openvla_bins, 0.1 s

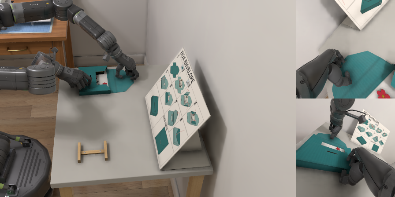R -302 -54 1637, 27 65 71, 96 -11 -27, 20, tips 17 22 106, 17 72 108, 6 43 74, -10 40 66, -22 39 60. L -105 -93 1723, -9 76 65, -99 -13 2, 20, tips 17 -22 106, 17 -71 107, 6 -44 73, -10 -39 64, -21 -39 59. Base. Camera 1042, 4 -76 -64

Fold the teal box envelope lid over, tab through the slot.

128 128 128 128 128 128 50 128 128 128 128 128 128 128 128 128 128 128 128 128 128 128 129 124 125 128 127 130 58 128 128 128 128 128 128 128 128 128 128 128 129 128 128 128 128 128 128
